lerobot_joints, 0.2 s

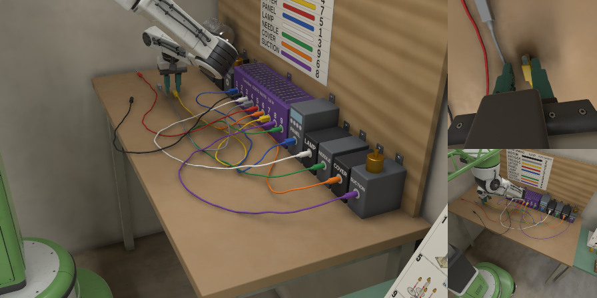R joints 19 50 -116 120 39 -82 25, 572 329 871, 1 20 -98, 100 -8 0, 27. Torso joints 551. Base. Camera 121 -1336 1553, 32 82 -48, 93 -37 -2
{"j1.pos": 18.7, "j2.pos": 49.6, "j3.pos": -115.8, "j4.pos": 120.3, "j5.pos": 38.6, "j6.pos": -82.0, "j7.pos": 24.9, "grip.pos": 29, "t1.pos": 551.2, "forward.pos": 0.0, "left.pos": 0.0, "turn_left.pos": 0.0}

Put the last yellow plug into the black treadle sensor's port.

{"j1.pos": 18.6, "j2.pos": 49.3, "j3.pos": -116.6, "j4.pos": 120.7, "j5.pos": 37.8, "j6.pos": -82.0, "j7.pos": 25.8, "grip.pos": 29, "t1.pos": 551.8, "forward.pos": -0.1, "left.pos": 0.0, "turn_left.pos": 0.0}
